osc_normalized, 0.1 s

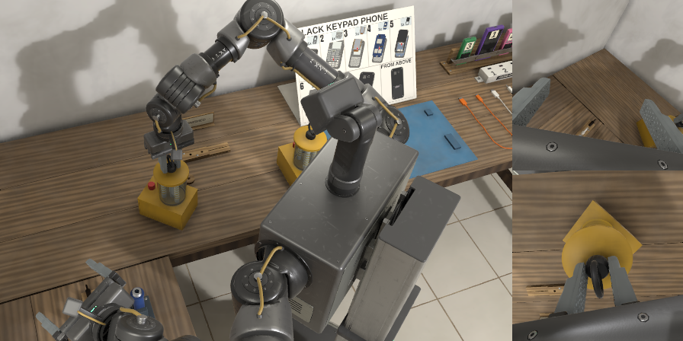R 490 3 198, 0 0 -100, 44 90 0, 26. L 335 471 413, 90 -16 -40, -8 -97 21, 110. Base. Camera -173 770 1405, 31 -56 -77, -84 -55 7

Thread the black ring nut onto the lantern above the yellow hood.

[0.000, 0.001, -0.012, 0.000, -0.001, -0.055, 0.67, 0.000, 0.000, 0.000, 0.000, 0.000, 0.000, -1.00, 0.000, 0.000, 0.000]
